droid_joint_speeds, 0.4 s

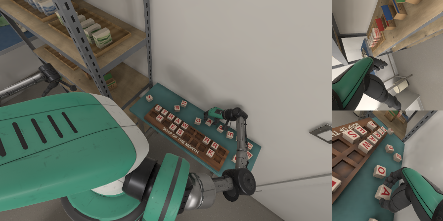R joints 43 57 -38 77 99 -72 -69, 509 -329 34, 2 1 -100, 32 95 2, 34, tips 15 19 124, 24 68 126, 6 68 126, -10 40 66, -21 39 60. L joints 72 116 -67 135 54 -89 23, 266 546 220, -43 57 -70, -90 -35 27, 96, tips 15 12 123, 21 -106 124, 4 -106 125, -13 -107 122, -28 -104 102. Torso joints 306. Base. Camera -17 -186 879, 50 14 -85, 35 -94 5

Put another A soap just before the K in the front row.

[-0.01, 0.19, 0.10, 0.28, 0.08, -0.09, 0.17, 0.82, 0.001, 0.033, -0.006, -0.002, -0.015, -0.004, 0.000, -0.010, -0.005, 0.000, 0.000, -0.011, -0.001, 0.000, -0.008, 0.00, 0.00, 0.00, 0.00, 0.00, 0.00, 0.00, 0.00, 0.000, 0.000, 0.000, 0.000, 0.000, 0.000, 0.000, 0.000, 0.000, 0.000, 0.000, 0.000, 0.000, 0.000, 0.000, 0.000, 0.000, 0.000, 0.000]
